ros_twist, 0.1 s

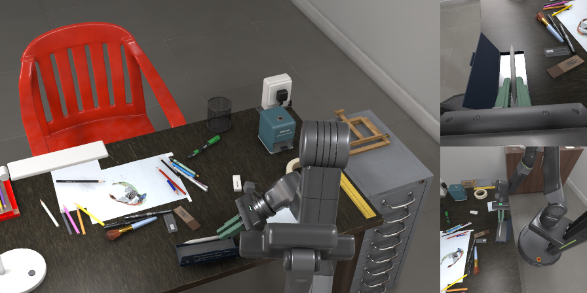R 306 295 812, -48 65 -59, 80 60 1, 9. Camera -790 -95 2129, 71 26 -65, 37 -93 3

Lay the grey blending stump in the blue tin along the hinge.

twist: {linear: {x: -0.027, y: -0.013, z: -0.001}, angular: {x: -0.03, y: -0.02, z: -0.04}}
gripper: {position: 0.000}
